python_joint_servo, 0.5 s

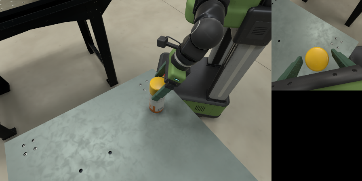R joints -85 46 -25 -86 81, 211 570 157, 42 2 -91, 7 -100 1, 92. Torso joints 539. Camera 177 930 639, 18 -55 -82, -97 -24 -6
arm.servo_j([-1.475, 0.046, -0.429, -1.507, 1.419])
arm.gripper.move(0.092)
torso.move(0.539)

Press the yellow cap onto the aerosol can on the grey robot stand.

arm.servo_j([-1.484, 0.044, -0.449, -1.508, 1.427])
torso.move(0.595)
